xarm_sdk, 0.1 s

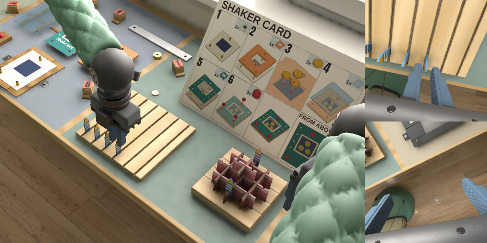R 634 -577 283, 0 0 -100, 0 -100 0, 110. L 574 -83 71, 0 0 -100, 23 -97 0, 16. Camera 223 -719 903, 45 52 -73, 79 -61 5
right.set_servo_cartesian([633.7, -576.9, 283.0, -179.9, 0.1, 0.0])
right.set_gripper_position(850)
left.set_servo_cartesian([574.4, -83.2, 70.7, -179.8, 0.2, 13.3])
left.set_gripper_position(120)

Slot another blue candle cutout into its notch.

right.set_servo_cartesian([633.5, -576.9, 283.2, -179.9, 0.1, 0.0])
left.set_servo_cartesian([574.4, -83.0, 59.3, -180.0, 0.1, 13.3])
